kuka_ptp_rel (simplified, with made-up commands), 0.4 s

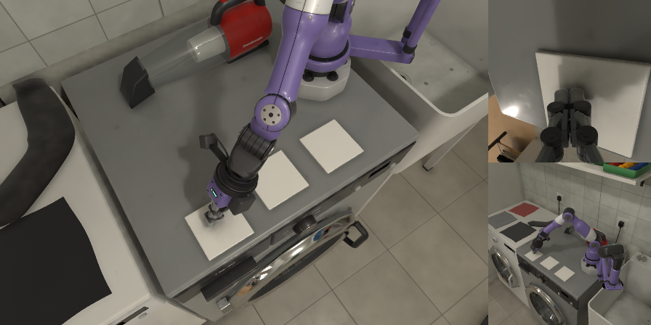R joints 10 36 103 16 17 -63, 394 -140 21, 32 -32 -89, -63 63 -45, 0. Camera 573 -28 615, -45 -12 -88, -22 98 -2

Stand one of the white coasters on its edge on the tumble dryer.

PTP_REL {A1 -6.06, A2 4.86, A3 -9.01, A4 2.97, A5 5.28, A6 3.25}
GRIP(0.4)
